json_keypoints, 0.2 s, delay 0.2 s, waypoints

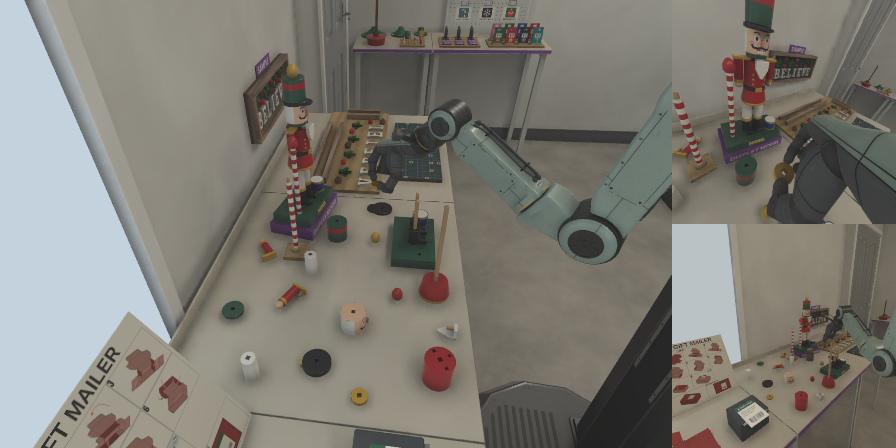R 575 -242 174, 32 19 -93, 50 -86 0, 15, tips 23 32 129, 24 78 131, 8 54 75, -13 52 67. Base. Camera 475 652 739, 18 -77 -61, -98 -20 -3
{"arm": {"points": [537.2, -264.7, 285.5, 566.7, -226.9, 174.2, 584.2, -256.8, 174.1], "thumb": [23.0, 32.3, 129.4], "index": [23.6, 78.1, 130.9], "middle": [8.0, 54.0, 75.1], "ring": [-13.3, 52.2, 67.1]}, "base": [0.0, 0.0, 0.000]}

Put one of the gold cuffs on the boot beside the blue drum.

{"arm": {"points": [532.4, -264.8, 288.0, 566.4, -233.2, 176.9, 576.5, -250.5, 176.9], "thumb": [23.3, 38.4, 126.5], "index": [24.7, 71.0, 127.9], "middle": [7.9, 54.0, 75.4], "ring": [-13.3, 51.5, 67.2]}, "base": [-43.4, 0.0, 0.000]}
